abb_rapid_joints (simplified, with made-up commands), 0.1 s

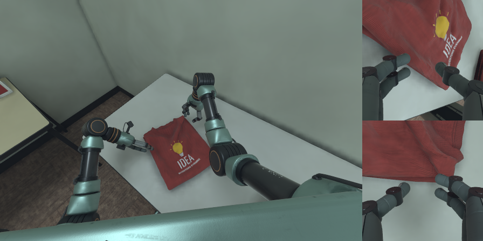R joints 35 -12 71 1 -106 -30, 580 -102 95, -2 18 -98, 80 59 9, 36, tips 0 -27 146, 12 26 147, -12 26 147. L joints 5 9 104 54 -106 82, 421 122 94, -6 -68 -73, -39 -66 64, 36, tips 0 27 146, 12 -26 147, -12 -26 147. Torso joints 718. Base. Head -6 54. Camera 126 -6 710, 58 -6 -81, -10 -100 0
T_ROB_R: MoveAbsJ [34.7,-11.9,71.2,0.8,-106.5,-30.0], v10, fine, tool0;
T_ROB_R: g_MoveTo 35.8;
T_ROB_R: Set_thumb [0.0,-27.2,145.7];
T_ROB_R: Set_index [11.5,26.0,147.1];
T_ROB_R: Set_middle [-11.5,25.6,146.8];
T_ROB_L: MoveAbsJ [4.7,8.9,104.1,54.0,-105.5,81.6], v10, fine, tool0;
T_ROB_L: g_MoveTo 35.9;
T_ROB_L: Set_thumb [0.0,27.3,145.6];
T_ROB_L: Set_index [11.5,-25.7,146.8];
T_ROB_L: Set_middle [-11.5,-25.7,146.6];
Set_torso [718.4];
Set_base [0.0,0.0,0.0];
Set_head [-5.7,54.4];

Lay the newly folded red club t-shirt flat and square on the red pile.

T_ROB_R: MoveAbsJ [34.4,-12.0,71.5,0.7,-105.4,-35.3], v30, fine, tool0;
T_ROB_R: g_MoveTo 36.8;
T_ROB_R: Set_thumb [0.0,-26.9,145.6];
T_ROB_R: Set_index [11.5,25.5,147.0];
T_ROB_R: Set_middle [-11.5,26.6,146.8];
T_ROB_L: MoveAbsJ [6.6,7.8,102.5,51.6,-107.7,72.2], v100, fine, tool0;
T_ROB_L: g_MoveTo 37.2;
T_ROB_L: Set_thumb [0.0,26.8,145.5];
T_ROB_L: Set_index [11.5,-25.8,146.8];
T_ROB_L: Set_middle [-11.5,-25.8,146.6];
